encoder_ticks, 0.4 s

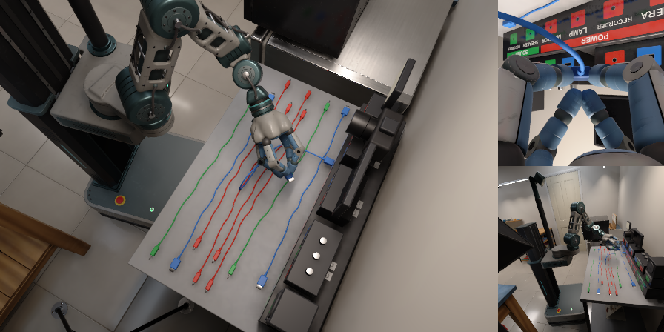R joints 21 -61 17 138 59 10 21, 603 -106 165, 59 -61 -53, 77 23 60, 14, tips 0 -23 156, 23 0 157, 0 10 151, -9 0 151. Torso joints 564. Base. Camera 588 -470 1035, -9 37 -93, 96 27 2
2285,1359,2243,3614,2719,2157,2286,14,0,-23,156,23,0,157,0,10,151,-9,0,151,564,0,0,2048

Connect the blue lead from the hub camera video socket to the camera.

2379,1143,2262,3598,2700,2085,2250,0,0,-4,147,-7,0,139,0,-4,141,5,0,141,564,0,0,2048
